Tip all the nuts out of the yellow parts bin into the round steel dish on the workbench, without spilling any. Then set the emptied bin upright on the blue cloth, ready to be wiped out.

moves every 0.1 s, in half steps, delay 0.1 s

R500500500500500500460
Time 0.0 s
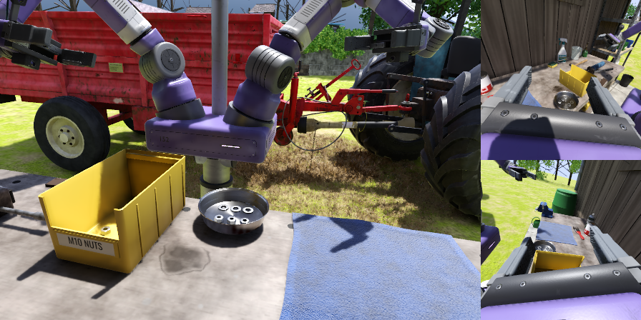C522 R420505393595507469474461412094e388455466 L562496403416507446447510584094e572456488

R505508502502500504460
R515520503507502510460
R524532508512504519460
R532544510515506524473
R536552513518506527500
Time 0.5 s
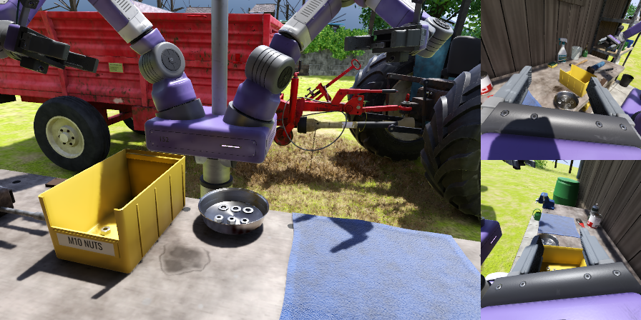C522 R425512395592521468476465410054e392452468 L562496403416507446447510584094e572456488

R539556514519506528500
R539556514518506531500
R538556512521506532500
R535556511521506532500
R533556512521506532500
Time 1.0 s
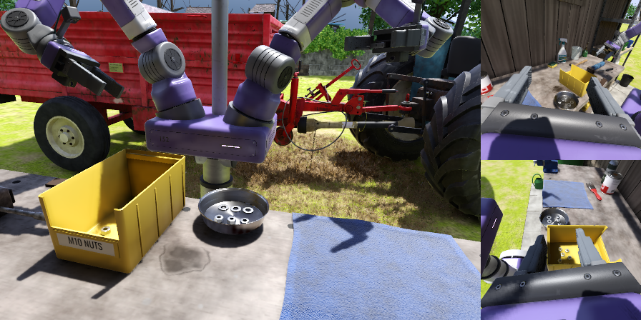C522 R437529398578555470480478405050e398447471 L562496403416507446447510584094e572456488

R531554511520506530500
R529552508518506531500
R526552507519506533500
R523550506521506532500
R521546505519506528500
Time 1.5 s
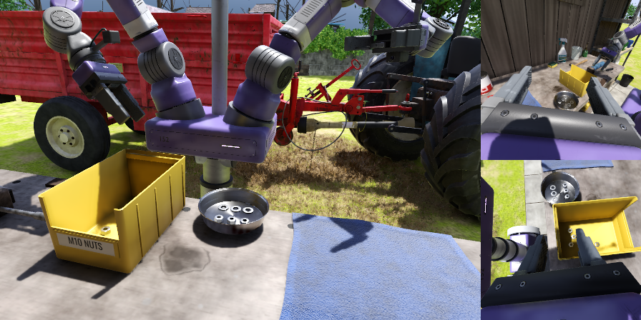C522 R444543400557580480479490403050e403446468 L562496403416507446447510584094e572456488

R517540502517506525500
R512530501513506520500
R506522499510504515500
R503514501507502510500
hold
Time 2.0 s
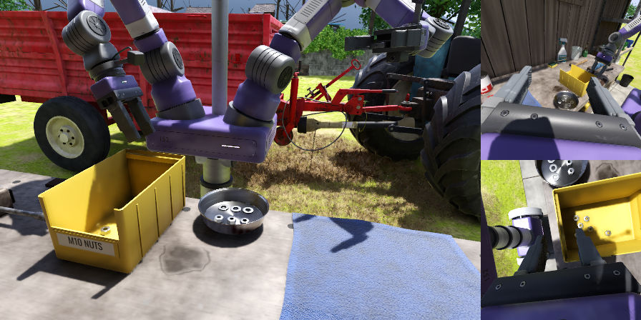C522 R446550401544589486477497403050e409446461 L562496403416507446447510584094e572456488

hold
R503502501
R510518497
R518534495
R521546493
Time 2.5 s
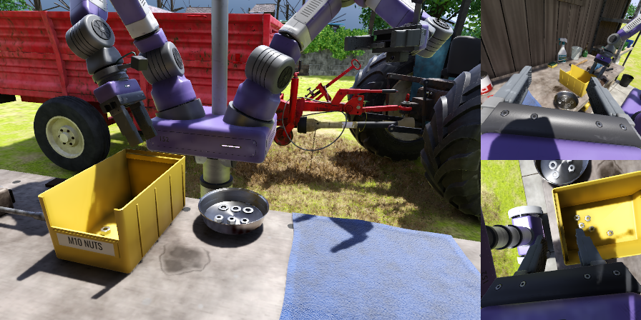C522 R449554400544589487477497403050e409447457 L562496403416507446447510584094e572456488

R525552492
R525552492
R523546493
R517534494
R512524496
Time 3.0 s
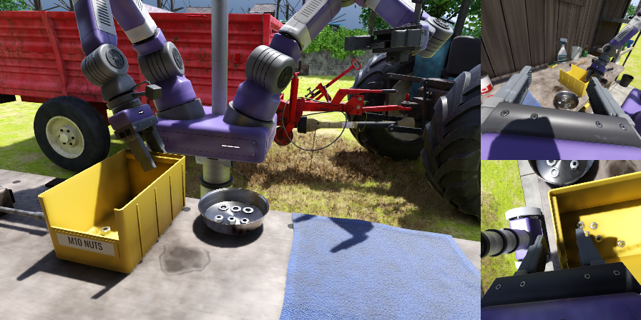C522 R455567398544589487477497403050e410454445 L562496403416507446447510584094e572456488

R506512499
hold
hold
R500500500500500500460
R500500500500500500460
R500500500500500500460
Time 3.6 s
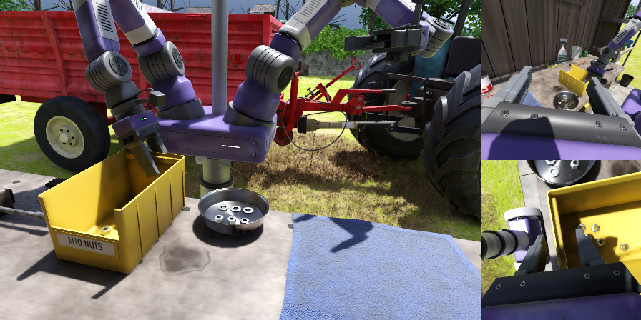C522 R456568398544589486477497403035e410455444 L562496403416507446447510584094e572456488

R500500500500500500460
R500500500500500500472
hold
hold
hold
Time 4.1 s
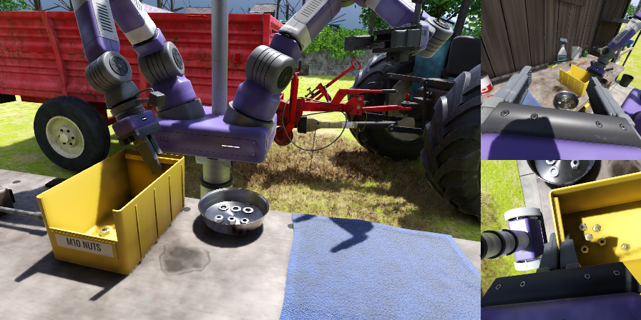C522 R456568398544589487477497403007e410455444 L562496403416507446447510584094e572456488

R500496500
R500476500
R502450499
R509426500500502496500
R518408504504504491500
R533402503509506482500
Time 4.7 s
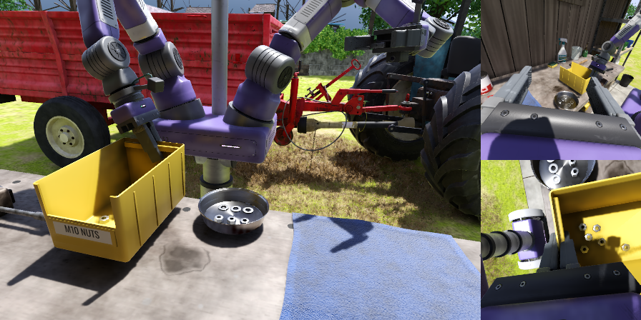C522 R458553398547588490475502403007e413448453 L562496403416507446447510584094e572456488

R547406505512508476500
R555418506514510470500
R558430504514512470500
R560440503516512469500
R561442500516512469500
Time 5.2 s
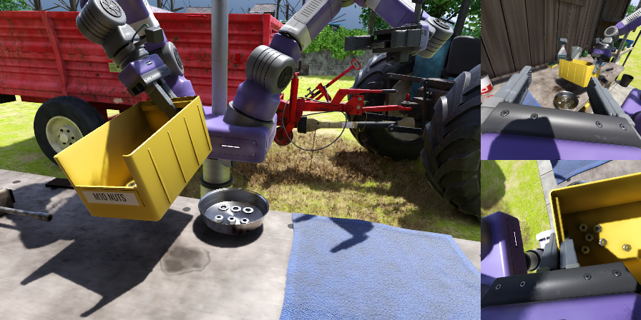C522 R473532400568573497469525408007e412445459 L562496403416507446447510584094e572456488

R561446500516512469500
R559448501516510469500
R556450500518510470500
R554454499521510471500
R551458499521508471500
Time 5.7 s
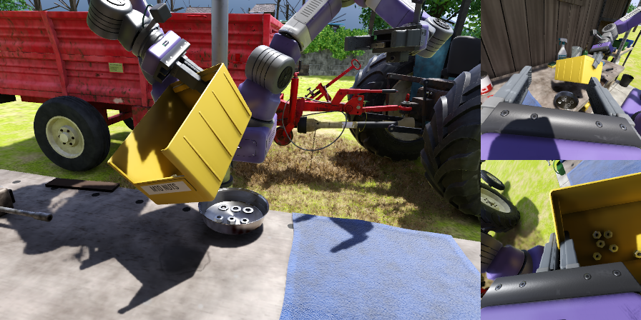C522 R487519400585553501471548417007e413446456 L562496403416507446447510584094e572456488

R550462497522508473500
R547470496522508473500
R545478495522506473500
R541484492524506472500
R538490492522506473500e494530458
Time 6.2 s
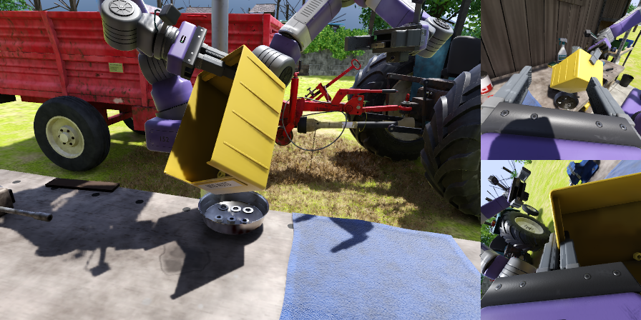C522 R501511399596527504482572433007e413451447 L562496403416507446447510584094e572456488

R534498492518506475500
R528500493515506477500
R521502493511506481500
R513502495509506486500
R505500497
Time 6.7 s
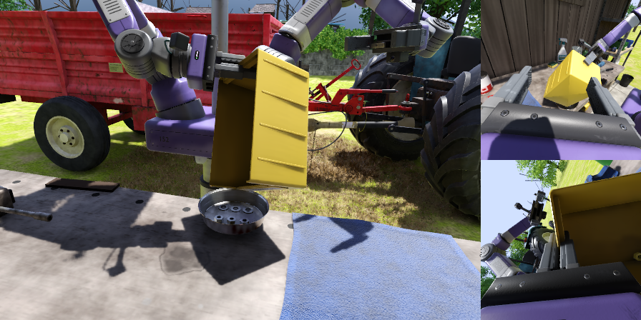C522 R509511396600506501496584446007e412459437 L562496403416507446447510584094e572456488

hold
R500498500499500498500
R500498500498500496500
hold
hold
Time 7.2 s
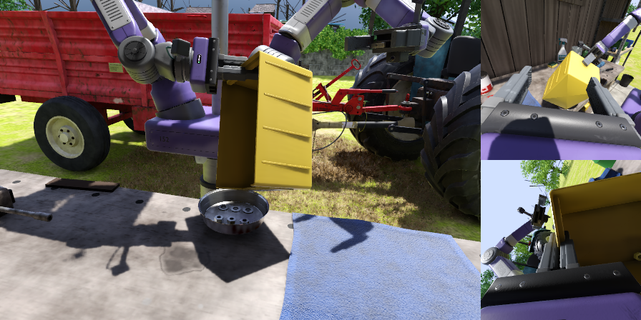C522 R509511396600504500497585447007e412459437 L562496403416507446447510584094e572456488

R484504495503500489500
R465508484508498480500
R449514475511498474500
R440516470511500469500
R441512472511502469500
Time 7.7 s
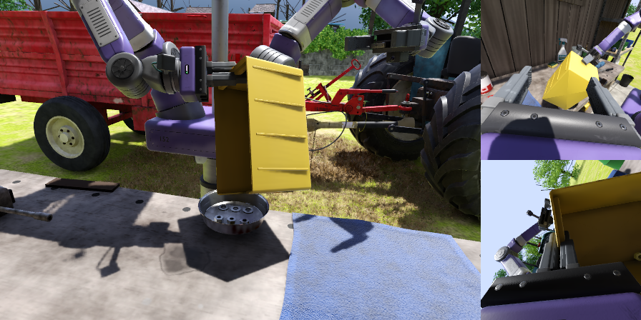C522 R501514392599489501510588453007e406469430 L562496403416507446447510584094e572456488

R444508475512500471500
R451508478510500475500
R456510480509500478500
R460510480510500479500
R461512482510500479500
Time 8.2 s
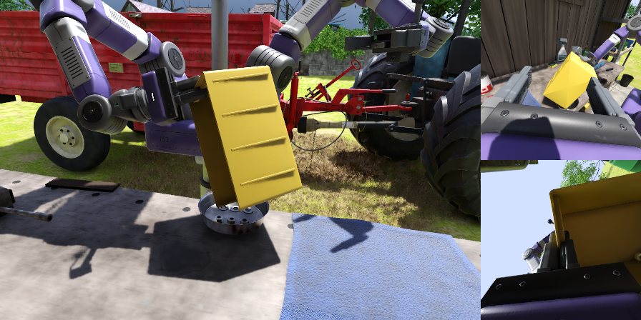C522 R485517385593464498532587463007e400483425 L562496403416507446447510584094e572456488

R461510482508500480500
R461506482508500480500
R461504482509500478500
R461506482509502478500
R464508483510502479500
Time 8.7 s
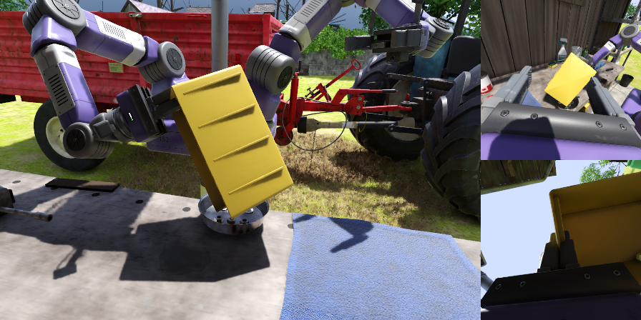C522 R475520380586449494548583470007e395494423 L562496403416507446447510584094e572456488

R462508483510500479500
R462510483509500478500
R464512483507500478500
R472512485507500483500
R478508489507500487500
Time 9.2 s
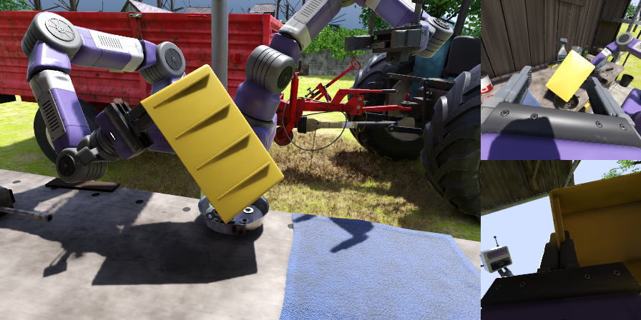C522 R465524375576435490561575476007e393505422 L562496403416507446447510584094e572456488

R488504495504500491500
hold
R500498500
hold
hold
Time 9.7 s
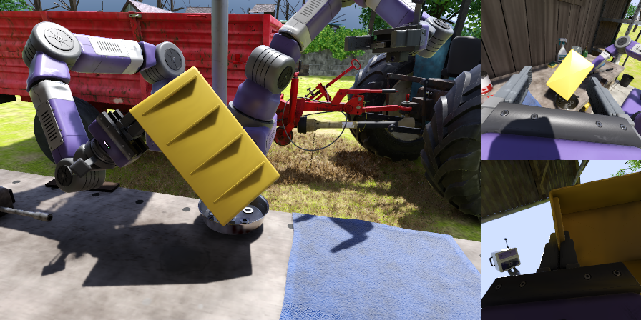C522 R463524374574434489563574478007e392507422 L562496403416507446447510584094e572456488

hold
R503482501499500498500
R508466503496500500500
R523450510491498509500
R540442516486496516500
R551448521481496521500
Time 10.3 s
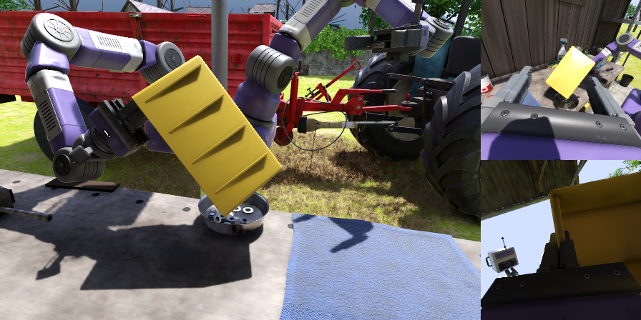C522 R467517376578438492558577475007e393496423 L562496403416507446447510584094e572456488

R558462522479496524500
R560476521477496525500
R562488520477496525500
R566496518479496524500
R569498516479496524500
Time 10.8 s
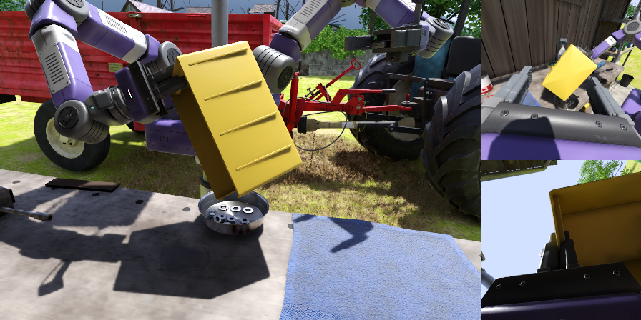C522 R485510381593463507536583458007e401482425 L562496403416507446447510584094e572456488

R571500515477496525500
R570500514478498527500
R572496513478498527500
R572494513479496524500
R573494510479496524500
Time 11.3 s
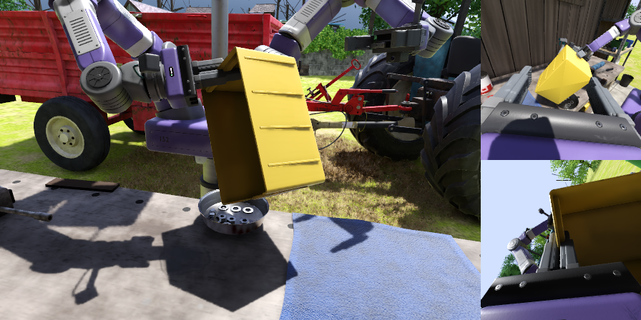C522 R505509385599492515515580442007e413471426 L562496403416507446447510584094e572456488

R571494506478496527500
R571498506478496527500
R570502505477498525500
R569508503477498525500
R565512500478496527500
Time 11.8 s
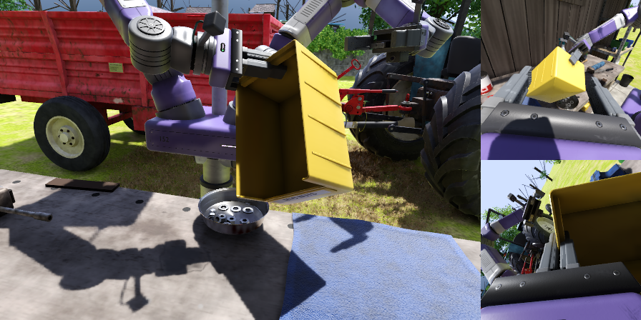C522 R523510386597519517499570428007e428463429 L562496403416507446447510584094e572456488

R564518498478496527500
R562524498477496525500
R557528498477496525500
R554532495478498527500
R551538494478498527500
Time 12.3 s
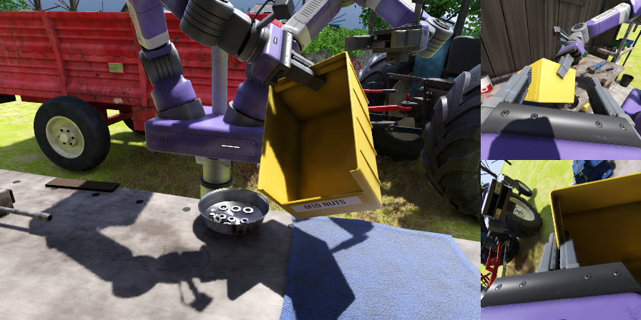C522 R540517386587548514485551416007e446461431 L562496403416507446447510584094e572456488

R547540491475496526500
R542546490475496526500
R537550488476496528500
R531556486478496527500
R528562485476496528500
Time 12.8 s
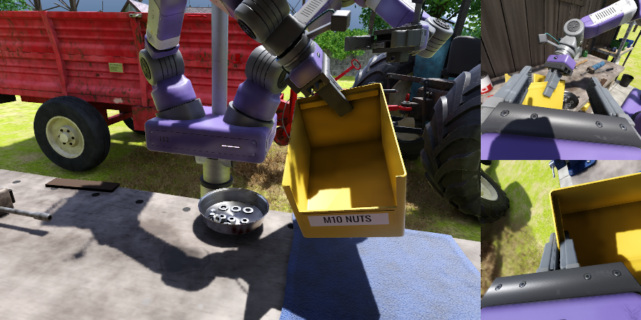C522 R552530383570572504477527407007e466465434 L562496403416507446447510584094e572456488

R521570485476498528500
R519574484476498528500
R516584483477496525500
R514592484480496522500
R510586488487498514500
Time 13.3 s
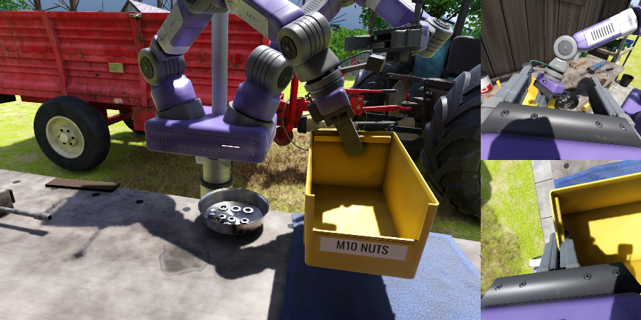C522 R558552379549587490477502403007e484476437 L562496403416507446447510584094e572456488

R508570494494500505500
R504546498
R500526500
R500510500
R500502500497500504500
